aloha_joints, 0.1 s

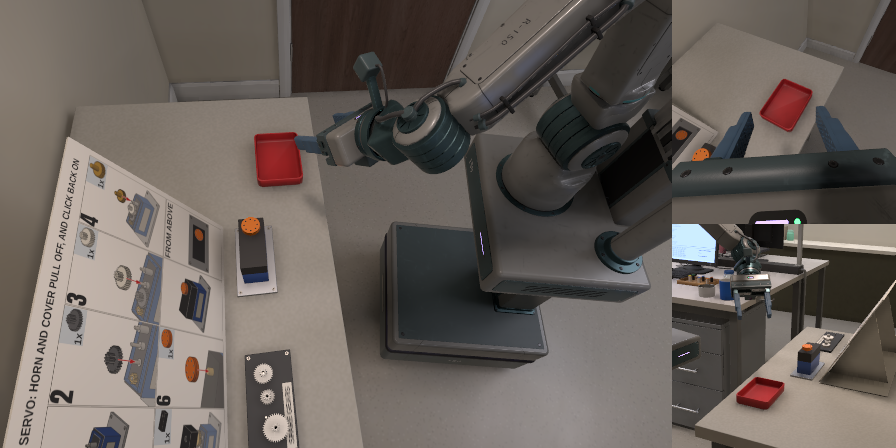R joints -22 10 10 123 -67 56 -58, 514 81 194, 56 -53 -64, -70 -71 -3, 70. Torso joints 424. Camera 512 528 688, -5 -50 -87, -99 -5 9
[-0.392, 0.168, 0.166, 2.142, -1.171, 0.978, -1.019, 0.63, 0.424]

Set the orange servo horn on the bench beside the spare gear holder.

[-0.383, 0.188, 0.175, 2.132, -1.235, 0.860, -1.086, 0.63, 0.424]
